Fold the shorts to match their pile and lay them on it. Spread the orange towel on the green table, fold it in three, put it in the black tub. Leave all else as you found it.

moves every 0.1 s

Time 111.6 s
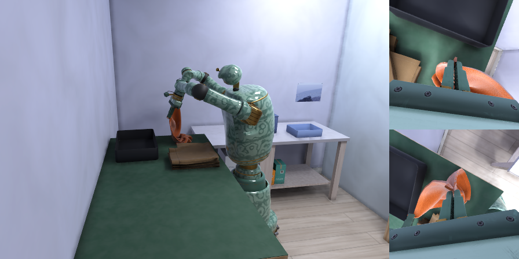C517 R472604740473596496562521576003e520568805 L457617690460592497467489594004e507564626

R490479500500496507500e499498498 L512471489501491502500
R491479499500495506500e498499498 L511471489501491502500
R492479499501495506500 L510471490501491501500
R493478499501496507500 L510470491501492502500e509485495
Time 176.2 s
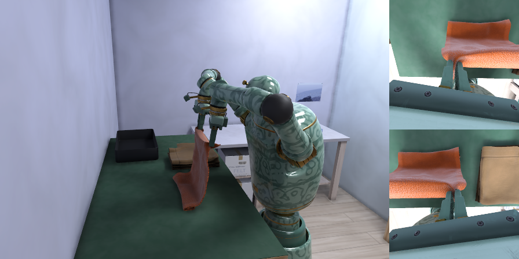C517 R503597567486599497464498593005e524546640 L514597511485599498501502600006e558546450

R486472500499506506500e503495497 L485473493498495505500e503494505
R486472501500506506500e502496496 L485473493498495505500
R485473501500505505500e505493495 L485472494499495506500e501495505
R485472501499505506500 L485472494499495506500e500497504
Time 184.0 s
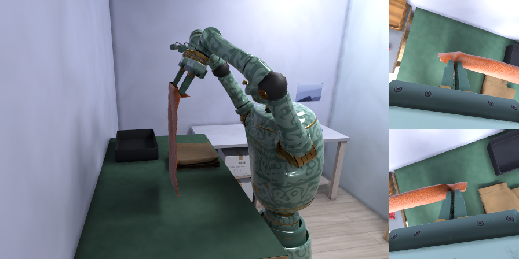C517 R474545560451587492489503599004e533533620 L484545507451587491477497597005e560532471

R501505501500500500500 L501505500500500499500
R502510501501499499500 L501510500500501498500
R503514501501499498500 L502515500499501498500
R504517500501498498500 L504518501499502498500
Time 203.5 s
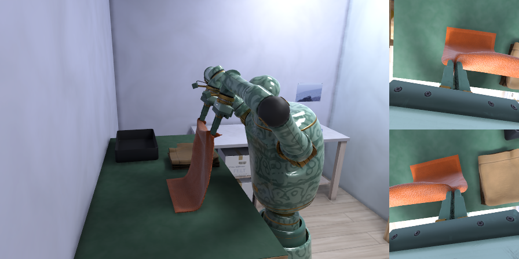C517 R509588565470595495476498597004e523547640 L518588514470595495490502599005e556548449

R533516506503495489500 L533516505501505488500
R523507504502496492500 L523507504501504491500
R513502502502498495500 L513502502500503495500
R504501501501499498500
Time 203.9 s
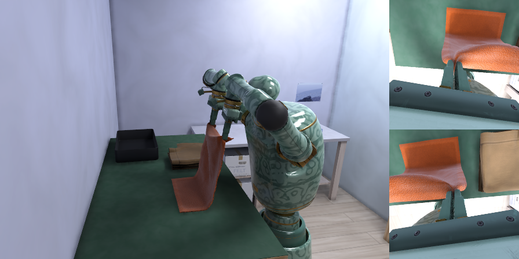C517 R519593567482598497470498595004e522548640 L528593516482598497496502600005e554550448

hold
hold
R501499500
hold
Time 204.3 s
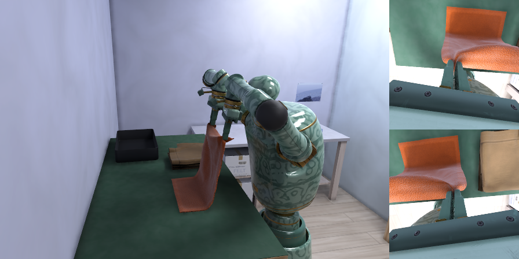C517 R519593567483598497470498595004e521549640 L528593516483598497496502600005e554550448

hold
hold
hold
hold
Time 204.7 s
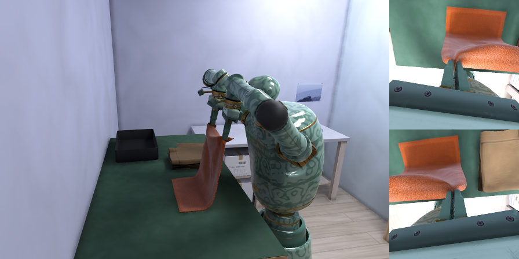C517 R519593567483598497470498595004e521548640 L528593516483598497496502600005e554550448

hold
hold
R499500500 L499500500
R497501499 L497501499
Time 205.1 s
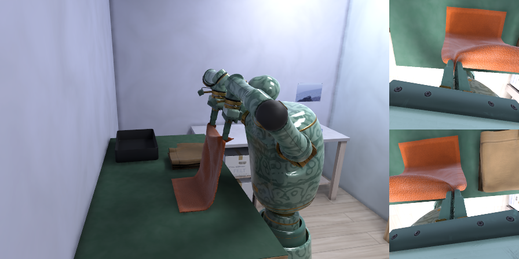C517 R519593567483598497470497595004e521549640 L528593516483598497496502600005e554550448

R493502498 L493503498500500499500
R490503497500499499500 L490504497
R488505497 L488505497
R487506497 L487506497500500499500
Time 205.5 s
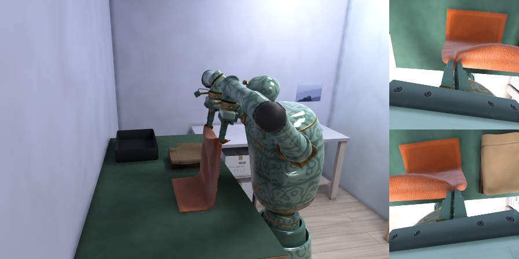C517 R515595566484599497469498595004e520550639 L524595515484599497496502600005e553552448

R488506497500500500500 L487506497
R488507497500500499500 L487507497
R489508498 L488508498
R489509498 L489509498500501499500
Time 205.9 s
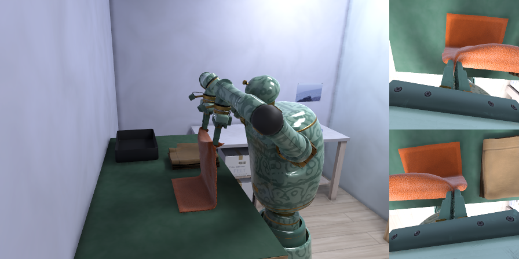C517 R509598564485599497469498595004e518552638 L518598513485599497496502600005e551554448

R489509498 L490510498
R489510498500500499500 L489511498
R490511498 L489511498500500500500
R490512498 L490512498
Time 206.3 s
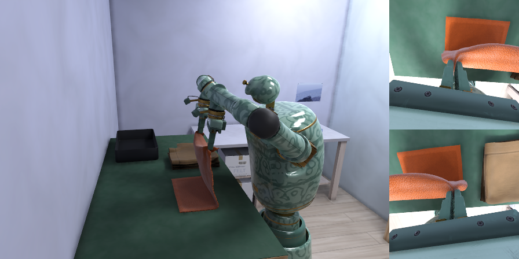C517 R504603564486599497469498595004e515555637 L513603512486599497496502600005e548557448

R490512498 L491512499
R490512498 L490512499500500499500
R490513499500499499500 L490512498
R490513499 L490512499
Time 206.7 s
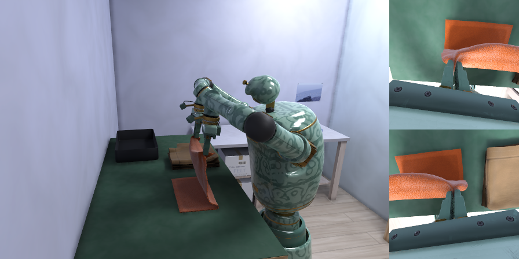C517 R499609563487599497469498595004e513558637 L508609511487599497496502600005e546560448

R490512498 L490512499
R490511498500500500500 L490512498501500500500
R490511498 L490512498501500499500
R490511498500500499500 L490511499
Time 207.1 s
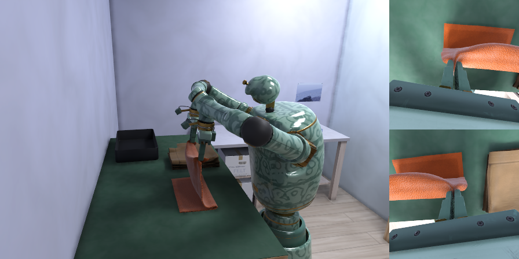C517 R494615562488599498469498595004e511561635 L503615511488599498496501600005e543563448

R490511498 L490511499
R490511499 L489511498
R490511498500500500500 L489511498500500500500
R489511498 L490511498500500499500
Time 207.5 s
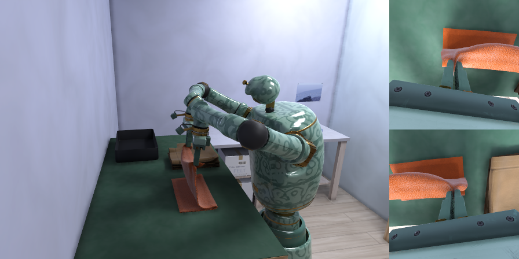C517 R489620561489599498469499595004e508564634 L498620510489599498496502600005e541566449

R489511498500500499500 L490511498
R490511498 L489511499
R490511498 L489511499
R489511498 L489511498500501499500
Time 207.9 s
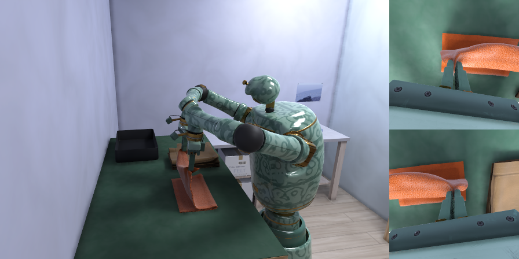C517 R484625560490599498469499595004e507567632 L493625509490599498496502600005e539569450

R490511498500500499500 L490511498
R490511498 L490511498
R490510499 L491509499
R492508499 L492508499
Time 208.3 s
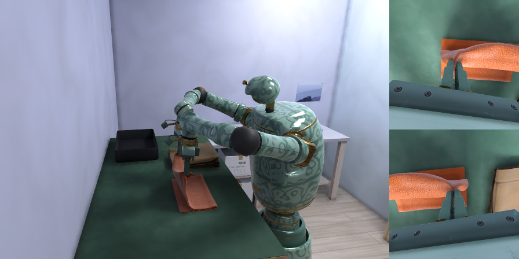C517 R479630559491600498469499595004e505571630 L488630508491600498497502600005e536572451

R495505499 L495505499500500500500
R497502499 L497503499
L499501500
R501500500
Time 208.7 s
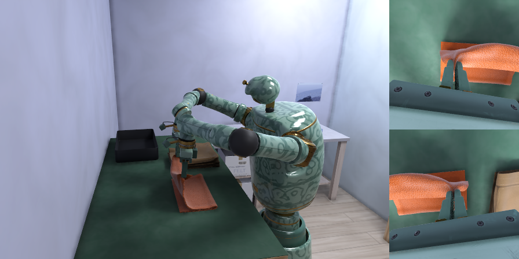C517 R478632559491600498469499595004e504571630 L487632508491600498497502600005e536573452

hold
hold
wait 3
R498501500501499499500 L499501500501500499500
R496502500 L496502499
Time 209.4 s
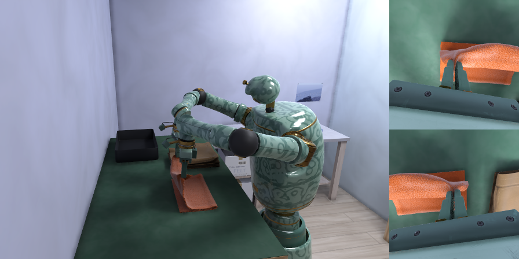C517 R477632559492600499469499595004e504572629 L486633508492600499496501600005e535574452

R493505499500499499500 L493504498500501499500
R491506499500499499500 L492506498500502499500
R492505499501499499500 L493505499
R495503499 L495503499
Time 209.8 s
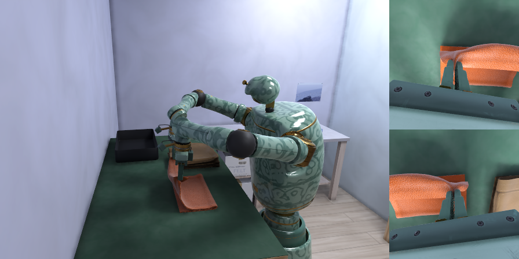C517 R474635558494600499468498595004e503573627 L483635507493600499498501600005e534575453

R498501499
L500500500
hold
hold
R502501501 L502500501500501499500
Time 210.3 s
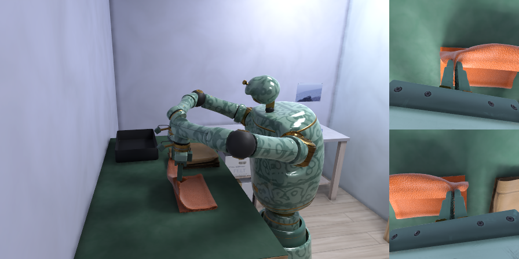C517 R473635558493600499468498595004e503573626 L482635507493600499498501600005e534575453

R503502501500499499500 L504502501
R506504501500498499500 L506504501500501499500
R508507501500498499500 L508506501501502499500
R510509502500498498500 L510508501501502498500
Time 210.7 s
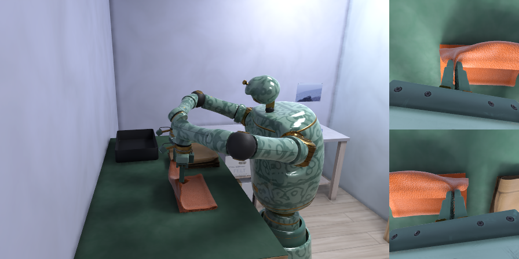C517 R476638559495600499465499594004e503575627 L485638507495600500501500600005e534576453

R511509503500498498500 L511510502500502498500
R512509503500497498500 L512510502500503498500
R512510502500497498500 L512510502500503498500
R512510502500498498500 L512510501500502498500
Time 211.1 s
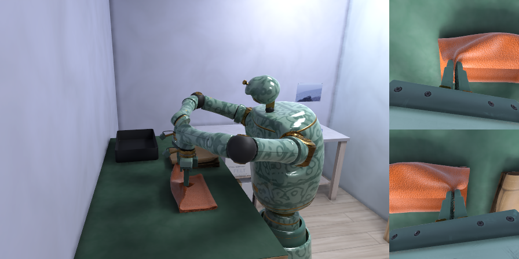C517 R481643560498600499462500592004e503577629 L490643508498600500504500600005e534579451

R511510502500498498500 L511510502500502498500
R511510502501497498500 L511509502500503498500
R512510502501497498500 L512510502500503498500
R512510502500497498500 L512511501501503498500
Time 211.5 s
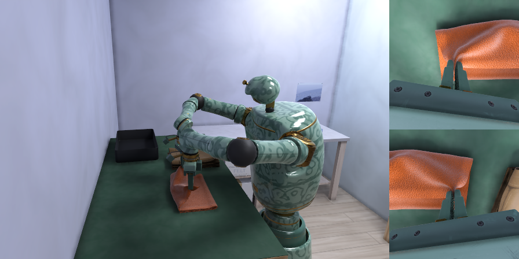C517 R485647561501600500458500591004e502579630 L495647509501600500508500600005e534581450

R512510502500497497500 L512511502501504498500
R511511502500497497500 L511510502501504497500
R511511502500496498500 L511510502500503497500
R511510503500496498500 L511510502500503498500
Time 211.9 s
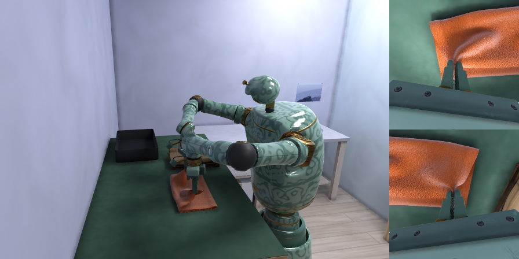C517 R490652561504600500454502589004e502582631 L499652510505600501513499599005e534584449

R512510503500497497500 L511510502501504498500
R512510502500497497500 L512510501501504498500
R512510501501496498500 L512510502501503497500
R512509502501496498500 L512509502501504497500
